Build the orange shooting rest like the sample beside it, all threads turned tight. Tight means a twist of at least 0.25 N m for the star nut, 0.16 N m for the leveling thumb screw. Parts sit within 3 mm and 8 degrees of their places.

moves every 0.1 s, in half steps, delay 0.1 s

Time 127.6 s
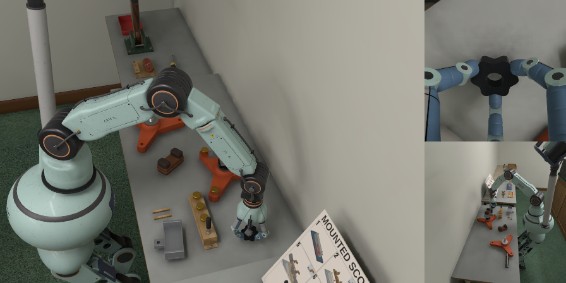C541 R531797477500600500425500566039t500472645i523513646m476514645e473673494

R479406532500480500500
R468404548500472500500
R456412564500466502500
R449420577500464502500
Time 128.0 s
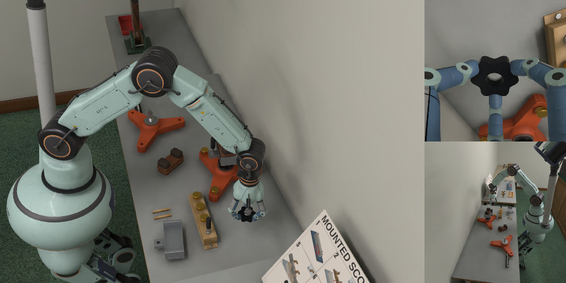C541 R527778483501600500417501555039t500472645i523513646m476514645e463659499

R443430586500464502500
R440440592502464502500
R438450593502466502500i471486484m528482484
R435456597502466500500
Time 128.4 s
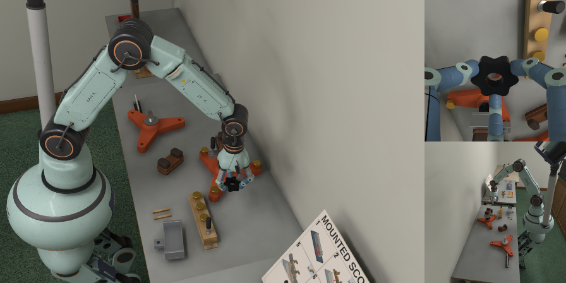C541 R515763501500600500405500531039t500472645i523513646m476514645e448645508

R435462599500468500500
R435466599500468502500
R434472601502466502500
R432476602502464502500
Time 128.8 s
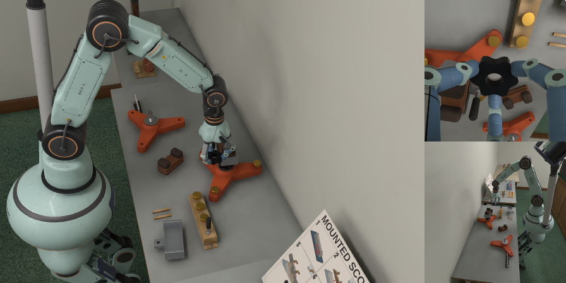C541 R501754522500600499400501507039t500472645i522514646m475514646e434637514

R432480602502462502500i473483484m529483483
R432482604502460500500
R432486604502460500500
R429490606502460502500
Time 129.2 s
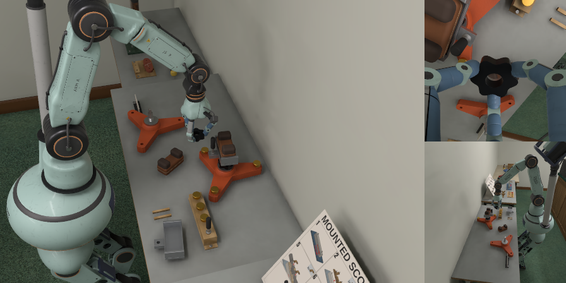C541 R486750543501600499402500479039t500472645i522515645m474512646e423633518

R430496604502460502500i474483484m530485483
R432498604502462502500
R432502604502464502500
R431508606502464500500
